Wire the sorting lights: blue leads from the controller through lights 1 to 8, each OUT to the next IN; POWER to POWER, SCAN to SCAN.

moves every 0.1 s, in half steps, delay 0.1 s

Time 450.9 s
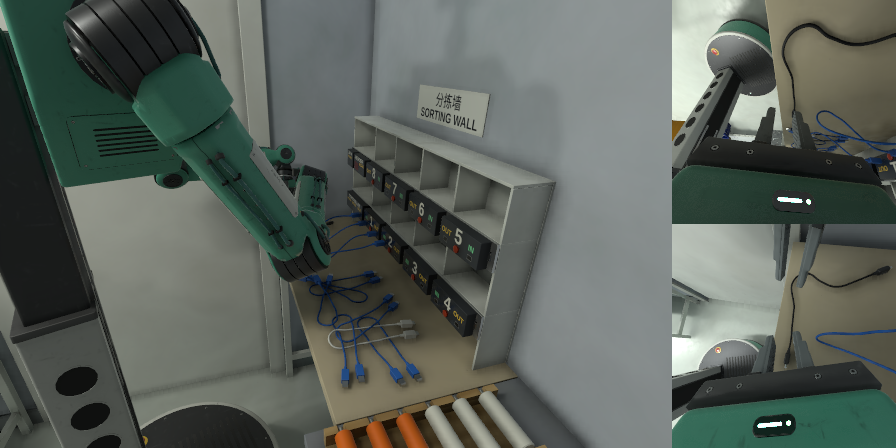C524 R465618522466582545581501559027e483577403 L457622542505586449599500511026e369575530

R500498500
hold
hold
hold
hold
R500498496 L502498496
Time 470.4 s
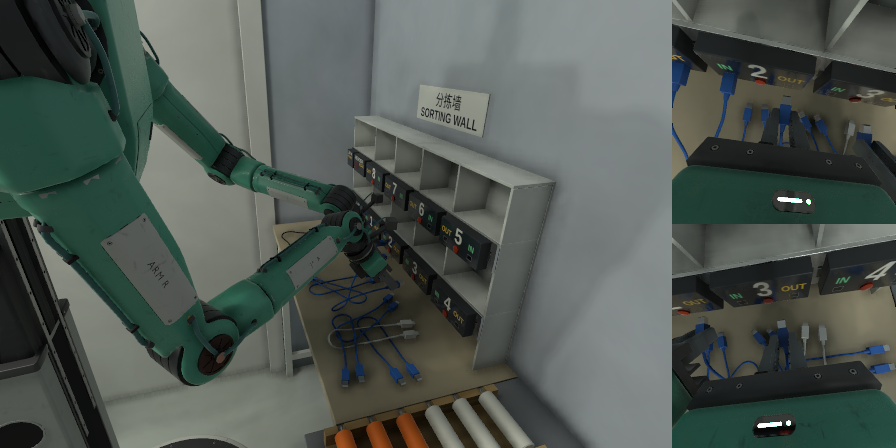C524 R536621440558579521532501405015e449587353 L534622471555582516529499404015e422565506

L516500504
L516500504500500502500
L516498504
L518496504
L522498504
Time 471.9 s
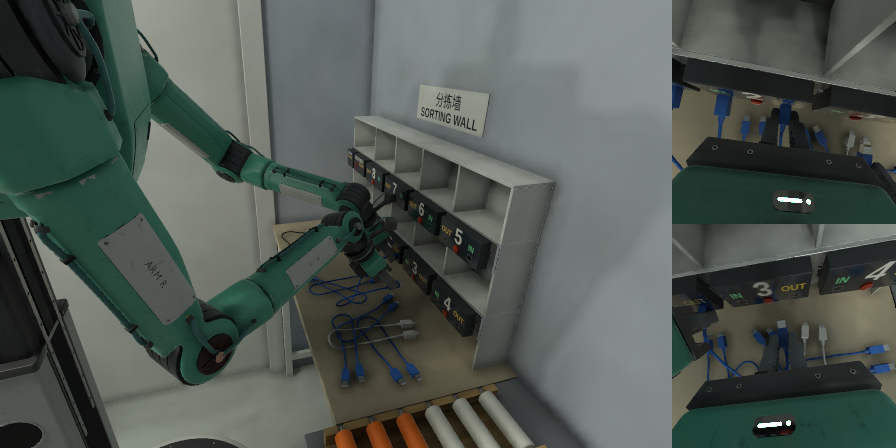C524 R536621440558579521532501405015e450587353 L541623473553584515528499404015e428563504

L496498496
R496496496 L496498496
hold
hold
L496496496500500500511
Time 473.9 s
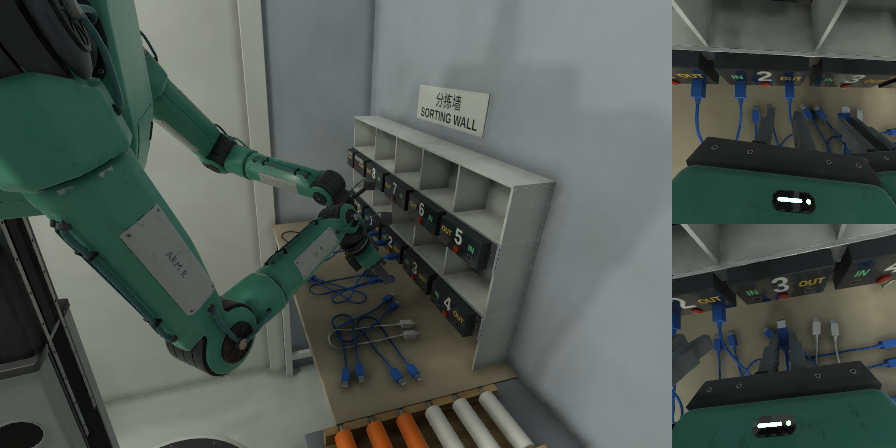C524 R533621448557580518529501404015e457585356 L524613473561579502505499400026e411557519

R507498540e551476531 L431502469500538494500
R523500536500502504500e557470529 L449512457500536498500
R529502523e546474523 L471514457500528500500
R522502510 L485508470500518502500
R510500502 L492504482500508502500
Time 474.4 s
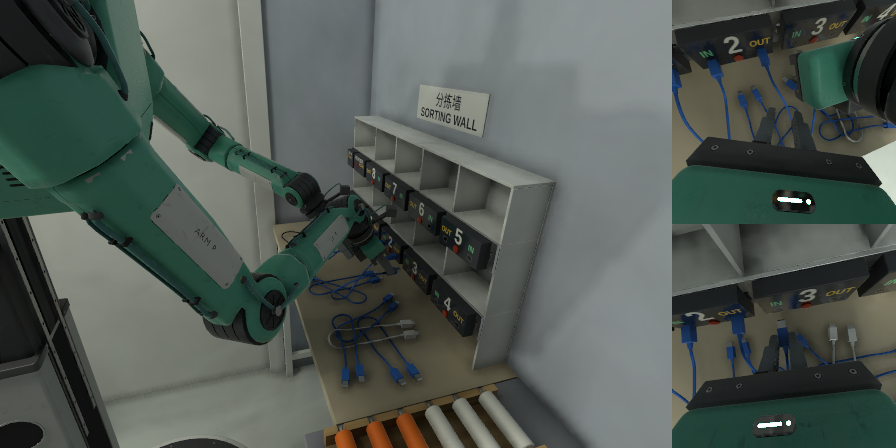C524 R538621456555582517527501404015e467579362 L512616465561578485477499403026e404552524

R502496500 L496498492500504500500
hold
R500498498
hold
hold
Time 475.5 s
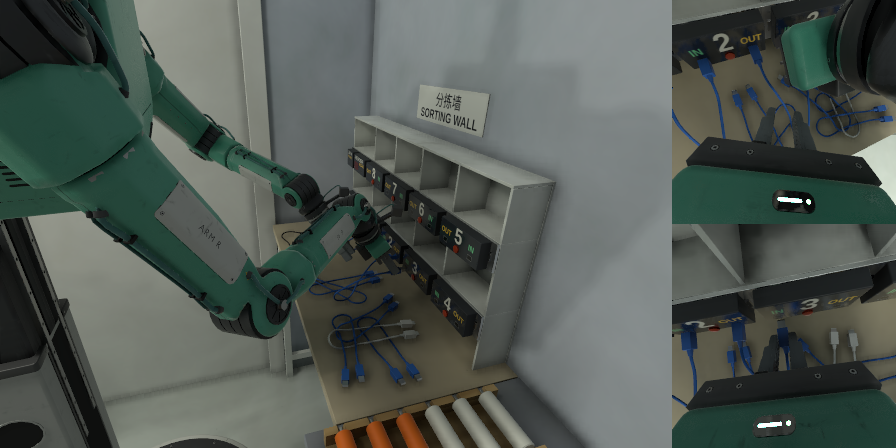C524 R540621457554583516527501404015e469578364 L512616464560578484475499403026e404552525

R516496504
R518498504
R526500503
R532500503
R538500505
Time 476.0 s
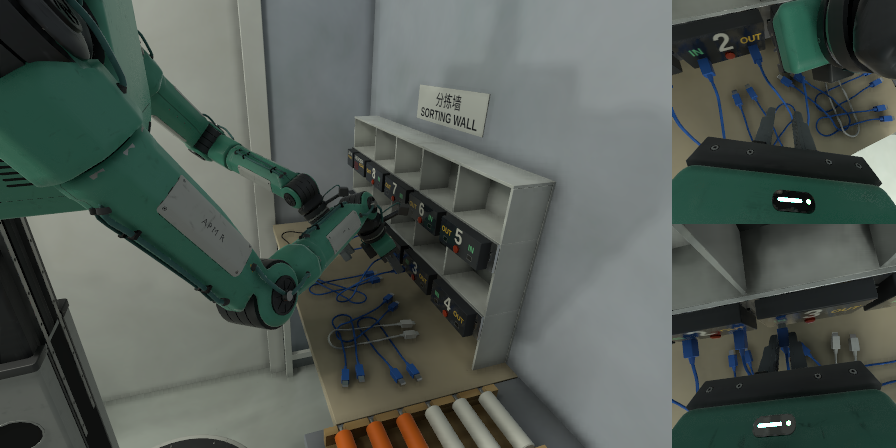C524 R543621458552584516528501404016e472575367 L511615464561578484475499403026e404552525

R540502507
R532504503
L502502498
hold
hold
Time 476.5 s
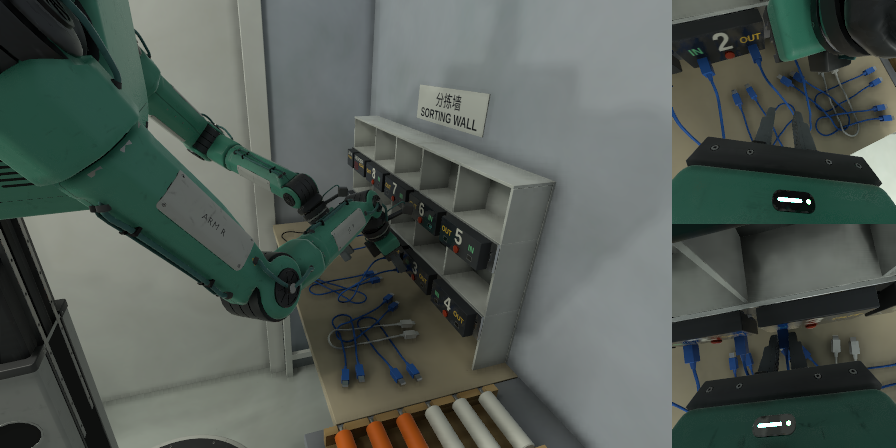C524 R544621459551585515528501404015e473574368 L511616464561578484475499403026e404552524

R520502500
R512502498
R504500496
R496500494
R496500494
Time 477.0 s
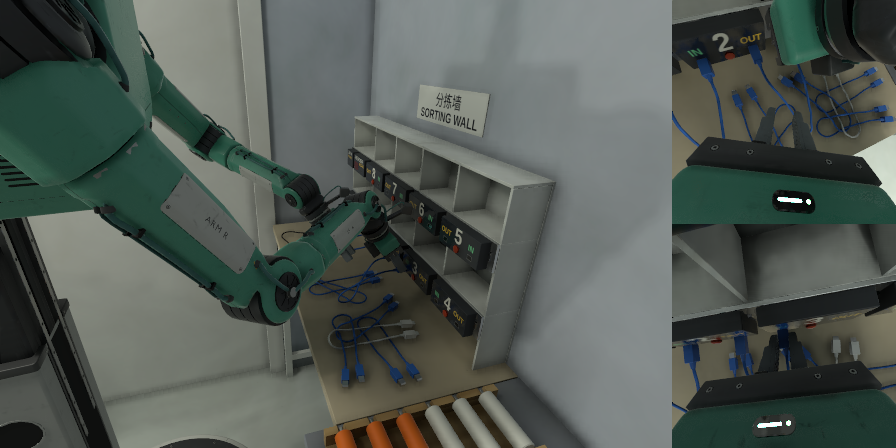C524 R544621459552584516528501404015e472575367 L512616464560578484475499403026e405552524

hold
hold
R496500494
R496500494500500498510
R496500494500500498509
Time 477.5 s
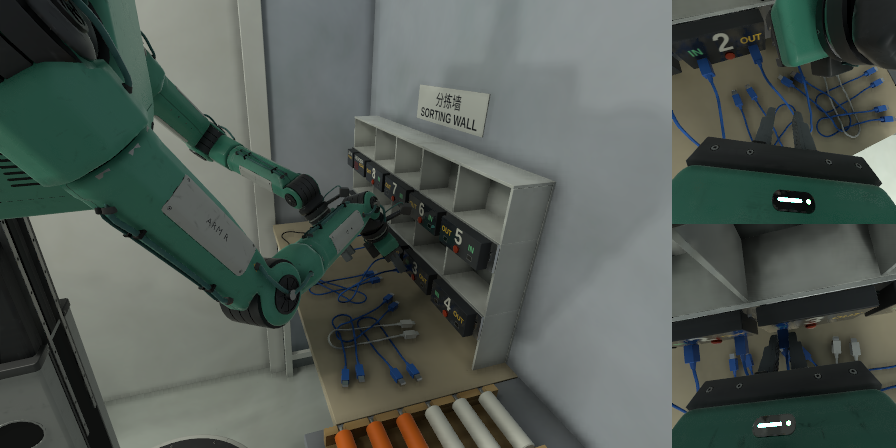C524 R544621459553583516528501404016e472576366 L512616464560578484475499403026e404552525

hold
hold
R498498496
R488502494
R478504492
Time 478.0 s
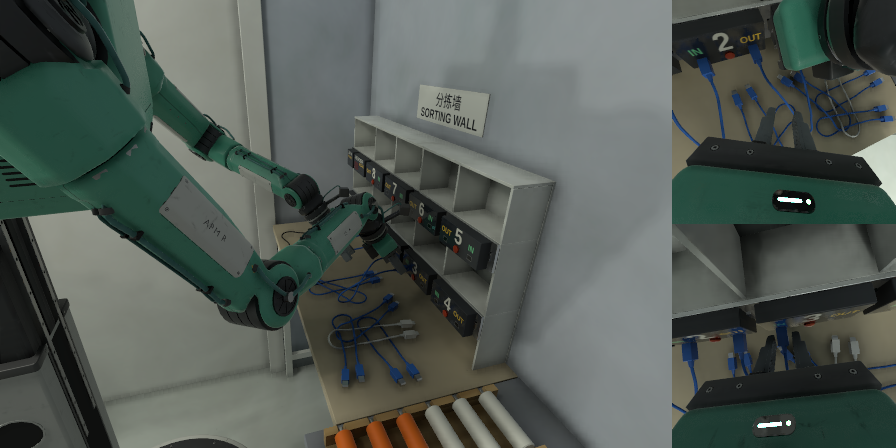C524 R543621458554583516528501404024e471577366 L512616464560578484475499403026e404552525

R472504493
R474504491
R482502492
hold
hold
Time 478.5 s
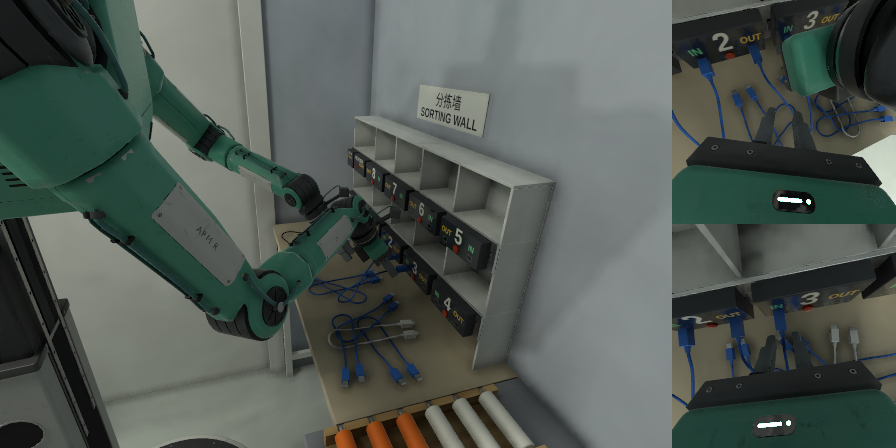C524 R538622457554583516528501404024e467579364 L512616464560578484475499403026e404552525

R500498500500500500476
hold
R498498498
hold
R500498496
R506500498
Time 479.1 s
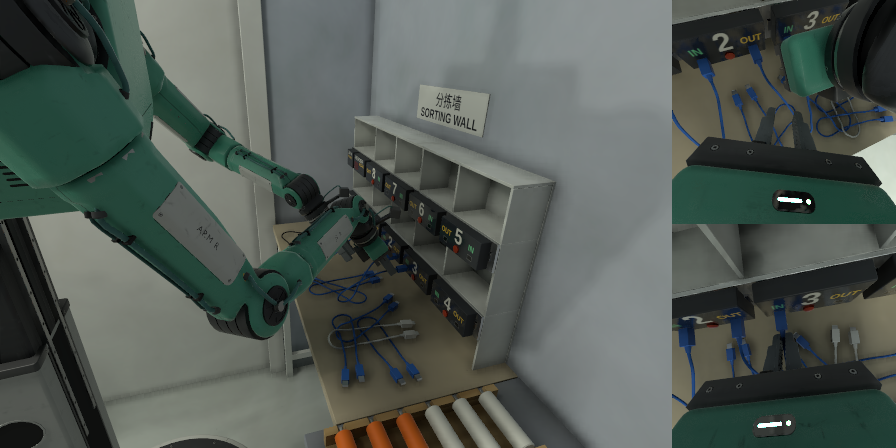C524 R538622457554583516528501404006e467579364 L512616464560578484475499403026e404552525

R512500500
R522500504
R532500505
R538502507e528484511
R544502509
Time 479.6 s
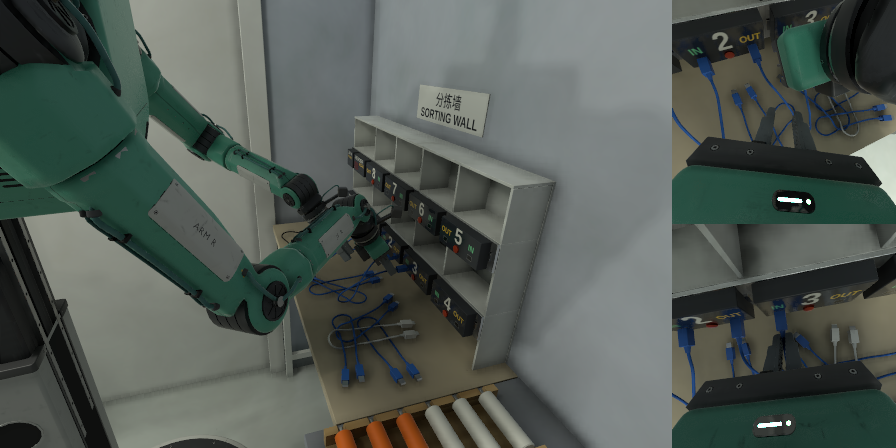C524 R538622457551584515527500404006e469577366 L511615464561578484475499403026e404552524

R544502509
hold
hold
R526502503
R516502502
R504502498
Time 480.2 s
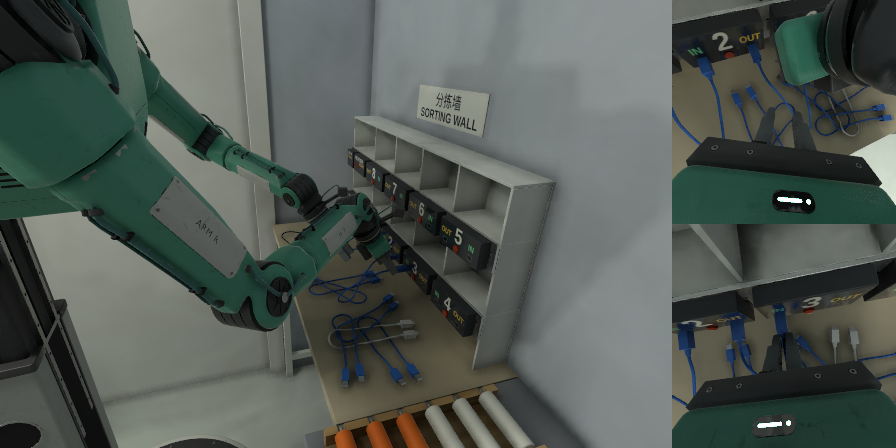C524 R539622457552584515527500404007e470577365 L511616464561578484475499403026e404552524

R496500496
R494500496
R494500496500500500519
hold
hold
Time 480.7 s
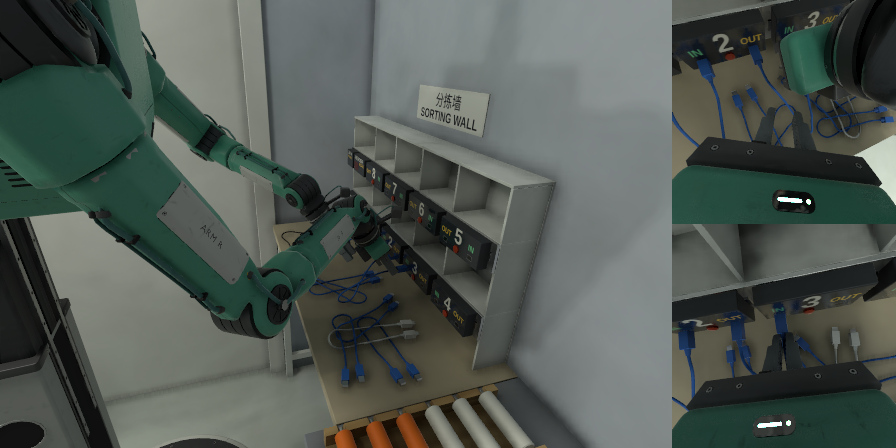C524 R539623457554583516527500404025e468578364 L512616464560578484475499403026e404552525

hold
hold
hold
hold
R500496498 L498498496
R498490496 L492500490500504500500
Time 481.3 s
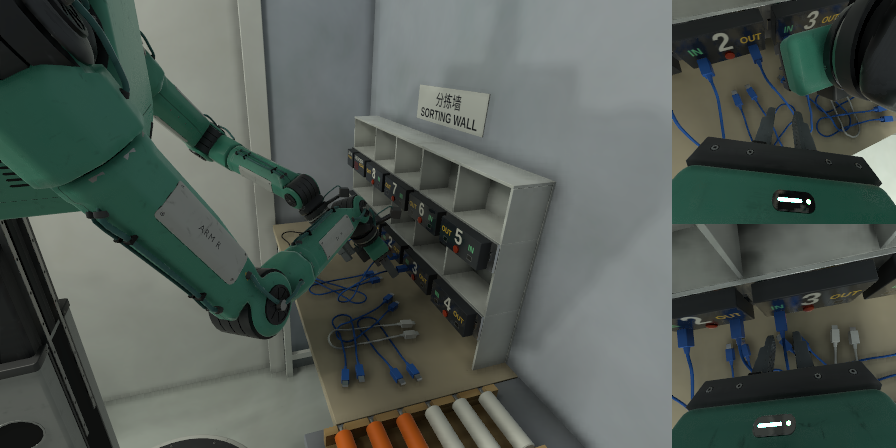C524 R538623457554583516527501404026e468578364 L512616464560578484475499403026e404552525

R496480496502500500512 L484502480500510498500
R494470494 L473506467500520498500
R490462486500502502500 L469510451500530498500
R483464458496510510500 L477512438500536498500
R479470430494518520500 L487516432500538500500
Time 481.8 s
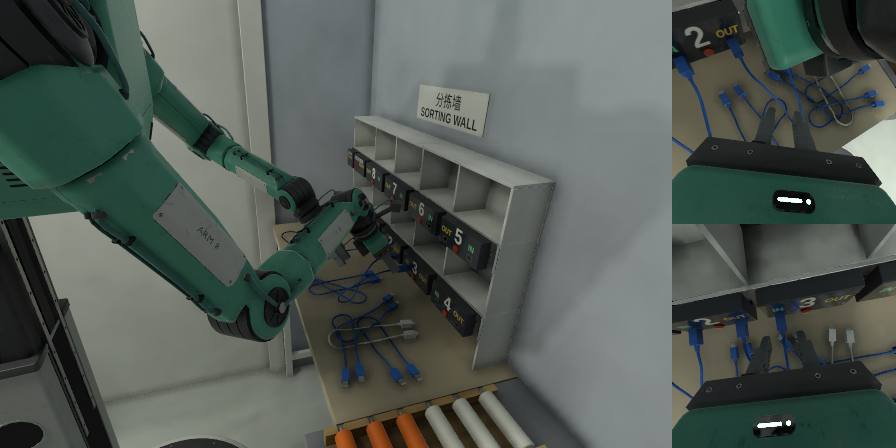C524 R537616455553584516526501404038e467579362 L507618456558577473459499409026e404551525

R478480416495524524500 L496518426500538500500
R480488416497526524500 L504516424502538502500
R478496420497526524500 L506516420502538504500
R476500422497524524500e490510478 L508514416502538504500e586488476
R476504422499524524500 L508516414502538502500
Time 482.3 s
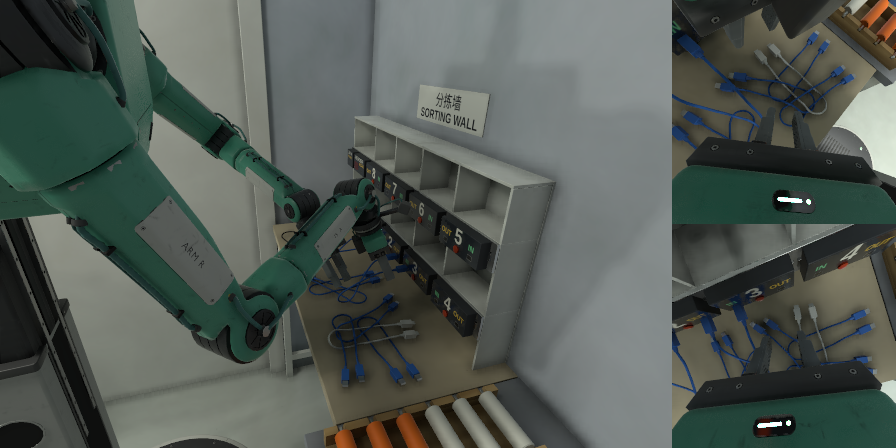C524 R531613435536593503506501400038e463583356 L507623437545578456431499428026e421550521

R478504424499524524500 L510516414504540502500
R478506428501524524500 L508518416504540504500
R479508430502524522500 L508520420504538504500
R479510430502524522500 L506528428504534502500
R479510434502522520500 L505534442504528500500
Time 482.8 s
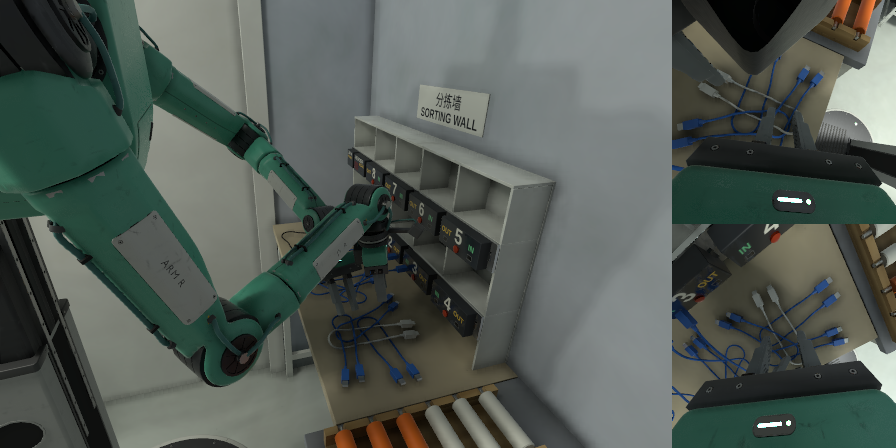C524 R526615417515599499484501401038e457586350 L509628415526580446410499456026e441549509

R485508448502518514500 L503534466504516500500
R489506466500510510500 L500528488
R494500484500506504500 L498516498500500500500
R496500494 L498508502
hold
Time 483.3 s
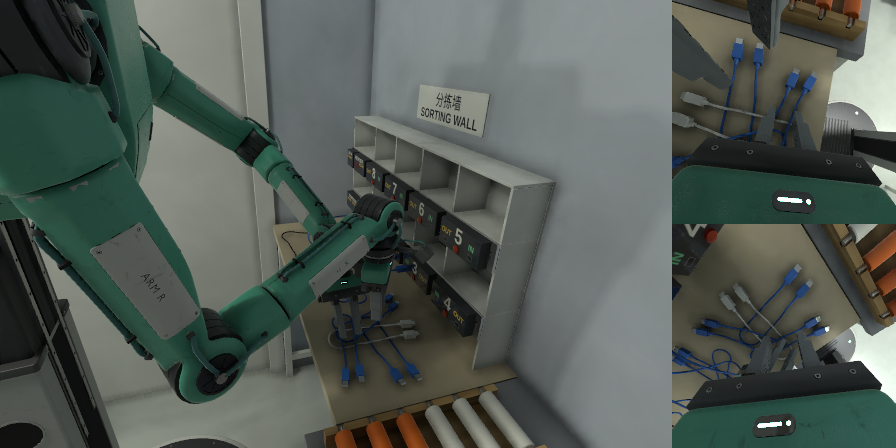C524 R523616407505600499473501404038e454588347 L510636409520581446406500465026e444551504

R498500498
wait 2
R498498498
hold
R498498496500500502500 L498498498
R494500488500504504500 L500498492500504500500
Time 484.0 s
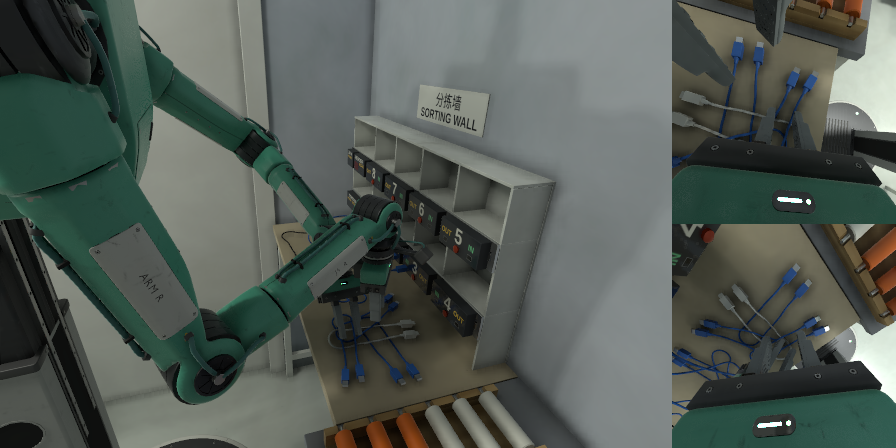C524 R523617406505600499473500404038e454588347 L510636409520581445406500465026e444551504

R485502474502508506500 L502500484500510500500
R471506451504514510500 L507500470500518500500
R460508429506520514500 L511498458500526500500e539496461
R456510417506522516500 L513498452500530500500e543496451
R460508419506522514500 L513498452500530500500
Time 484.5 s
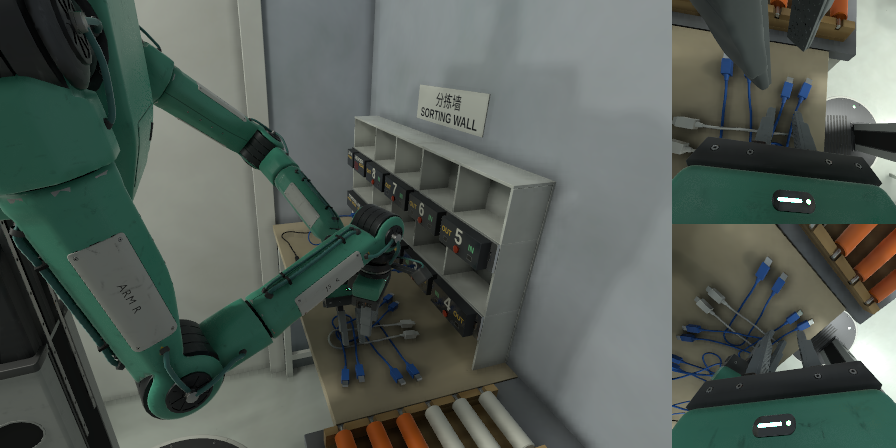C524 R516618393495600503460501409038e444590341 L512636402510581443402500482026e451551496

R473506439504516512500 L509498462500522500500
R485504464502510508500 L506496478500514500500
R494500484 L504498492
R496498494 L502498496500502500500
R498498498500500500500
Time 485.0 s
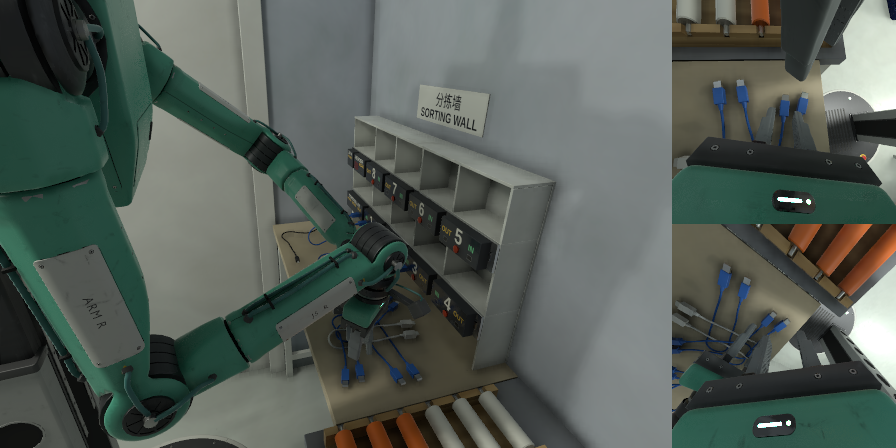C524 R512620384490599506452500412038e439591337 L514636396503581442400499494026e455552490

hold
hold
hold
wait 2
R496500502 L496498502
hold
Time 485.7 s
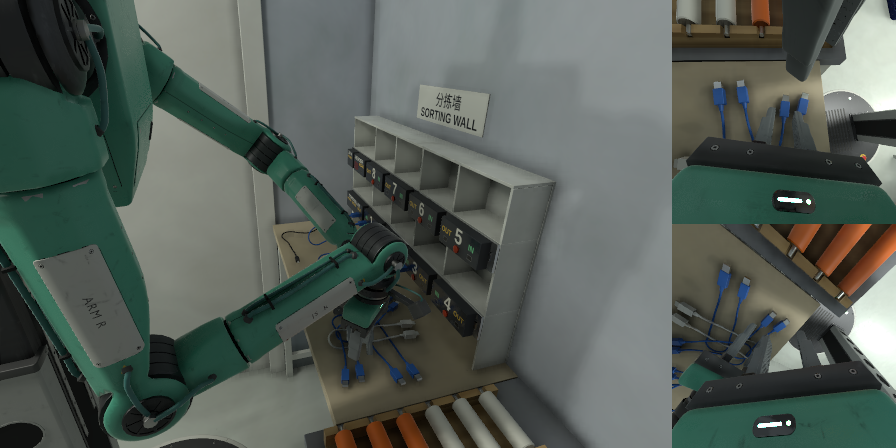C524 R512620384489599506452500412038e439591337 L514636396503581442400499494026e455552490

hold
hold
L498506496500498498496
L498516494500494498500
L496526492502492500500
L498528492502492500500
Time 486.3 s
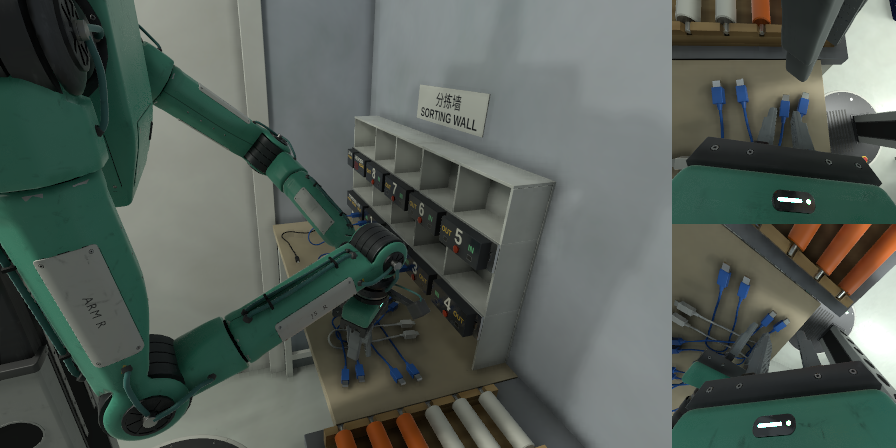C524 R512620384489599506452500412038e439591337 L514638395505581442400500491022e454553488

L500526488
L500522486
L500516484
L500512488
L498506492
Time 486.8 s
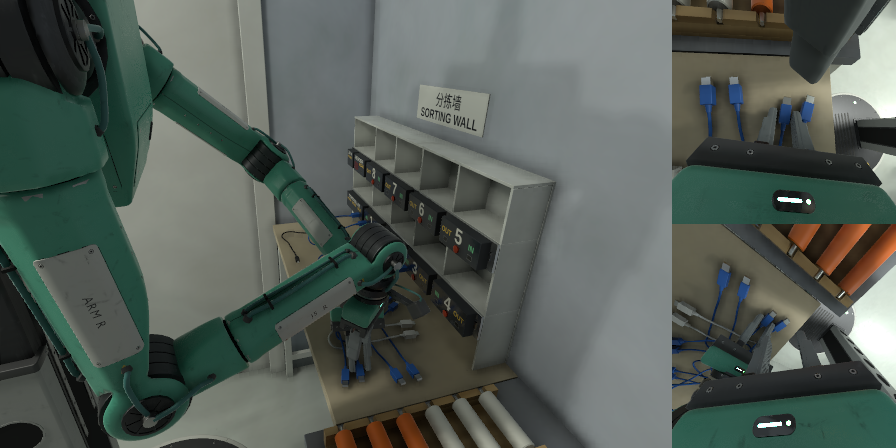C524 R512620384489599506452500412038e439591337 L514645392507582443401500489022e454556484

hold
L498506494500498500478
hold
R500498498
hold
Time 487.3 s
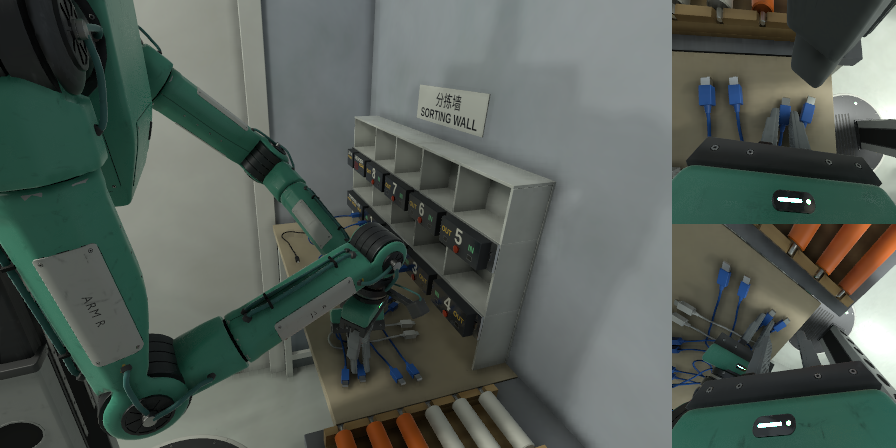C524 R511620384490599506452500412038e439591337 L514645392507582443401500488015e454556484

hold
hold
R498498496502504504500 L498498494496500498500
R496498494504508508500 L498488494494500498500
R490500490508516512500e498500506 L498468496490498498500e496494520
R486500486510520516500e498502496 L496448498486498498500e493490530
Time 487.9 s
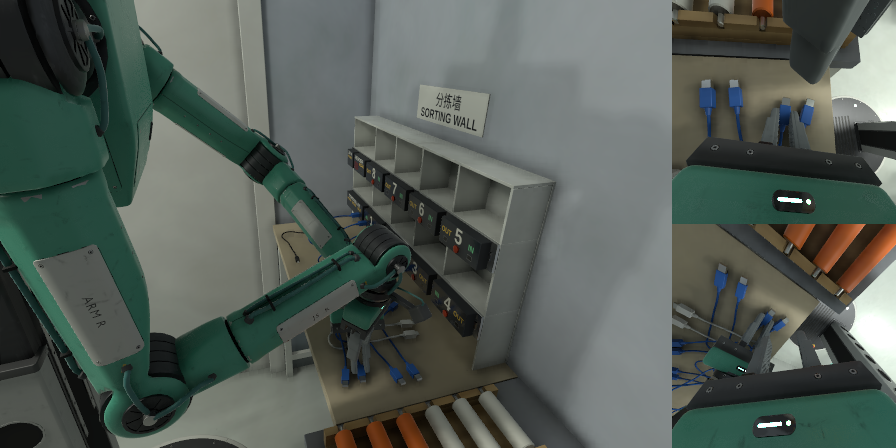C524 R511620383485598510447500415038e439591338 L515642391508579440401500487015e453556486

R482498482512524520500e507502474 L496436500482498498500e485492536
R482498482516526522500e509500464 L498430500480498496500e481494536
R486500484518528522500e499500474 L500428502480496496500e479494536
R488500488518528522500e492500490 L500426504480494496500e477492538
R490500500520526520500e496500490 L500422506482492496500
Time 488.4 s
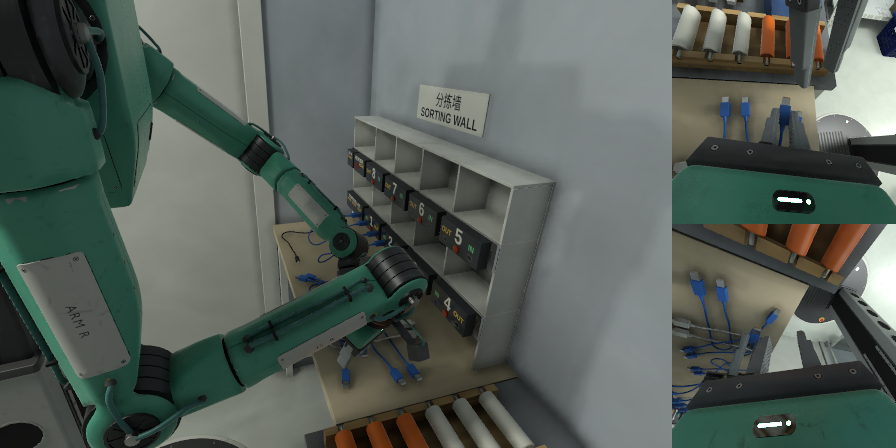C524 R507620379471591529428500430038e438591332 L514624392512568428401500484015e449554496

R494500510520526518500e502500478 L498414508482490496500
R498500516522526518500e505500472 L498410504482490496500
R502500522522526518500e505500474 L496412500482490496500
R503500528524526515500e503500474 L496414496482490496500
R505500532524526513500e501500474 L494420498482490496500
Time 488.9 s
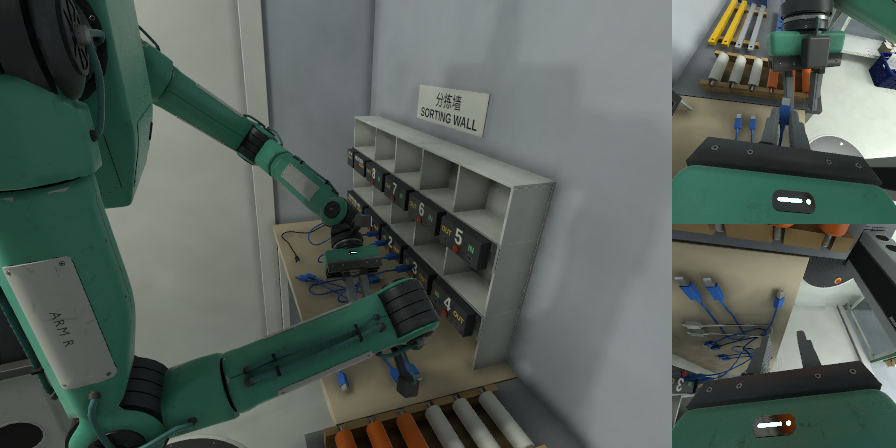C524 R508620384468578554414499449038e438591326 L514602393521555419403500474015e444549506

R505498532524524511500e498500482 L494428498484492494500
R505498530522522512500e490500504 L496438498486492494500
R504498522518516508500 L496454496490494496500
R502500514510510504500 L498472498494496498500
R500498506 L498486498
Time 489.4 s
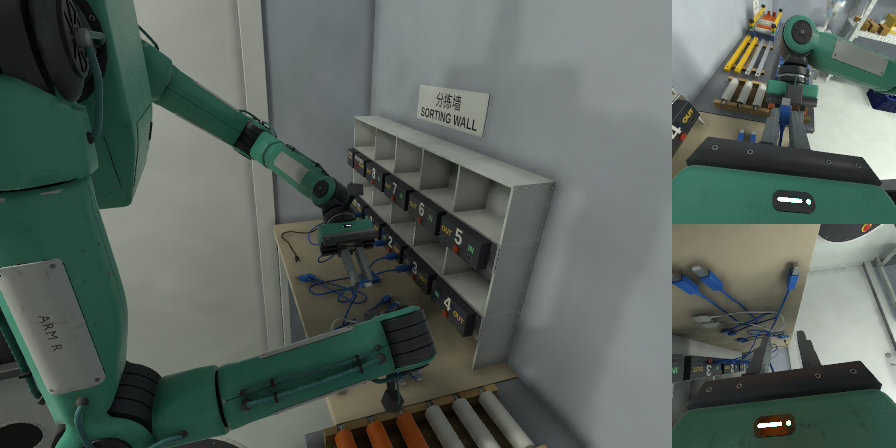C524 R509620390472565571407499464038e435591325 L514588393528546416405500468015e441547511

R498498502502502500500 L498494498498500500500
hold
R498500500 L496498500
hold
hold
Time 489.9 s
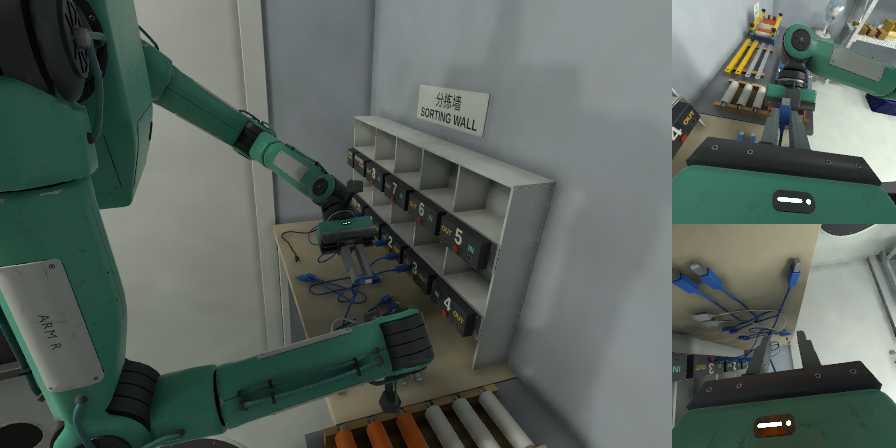C524 R509620391472564572406499465038e435591326 L514587393528545415405500468015e440548511

hold
R498498500 L494494510500498500500
R496498502 L490488522498496498500
R496498504502502500500 L487482534498496498500
R496498506 L483480540498494500500
R496498506 L483478544498494500500
